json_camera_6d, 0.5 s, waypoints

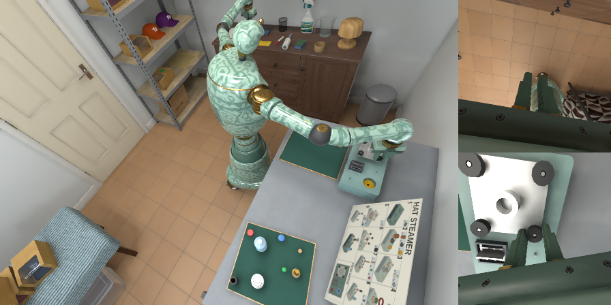R 705 25 1001, 20 54 82, 96 5 -26, 24. L 161 -979 1648, 18 55 82, 83 35 -42, 11. Base. Camera 1072, -19 -55 -81
{"right": {"position": [0.705, 0.025, 1.001], "rotation": [0.179, -0.839, 0.513, 0.964, 0.046, -0.263], "gripper": 0.024}, "left": {"position": [0.161, -0.979, 1.648], "rotation": [0.520, -0.759, 0.392, 0.835, 0.353, -0.423], "gripper": 0.011}, "base": [0.000, 0.000, 0.000]}

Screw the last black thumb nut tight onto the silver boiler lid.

{"right": {"position": [0.705, 0.024, 1.001], "rotation": [0.942, -0.335, 0.002, 0.275, 0.768, -0.578], "gripper": 0.020}, "left": {"position": [0.161, -0.979, 1.648], "rotation": [0.520, -0.759, 0.392, 0.835, 0.353, -0.423], "gripper": 0.011}, "base": [0.000, 0.000, 0.000]}
